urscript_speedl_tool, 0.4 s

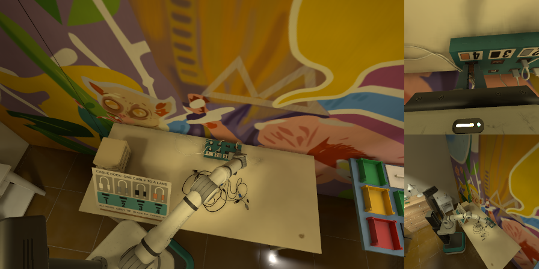R 301 1397 639, 10 81 57, -99 1 15, 10. Base. Camera 2194, 5 87 49, 100 -6 0

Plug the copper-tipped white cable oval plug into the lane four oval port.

speedl(in_tool([-0.006, 0.002, -0.012, 0.00, -0.05, 0.00]), a=5)
rq_move(254)
set_base([0.000, 0.000, 0.000])
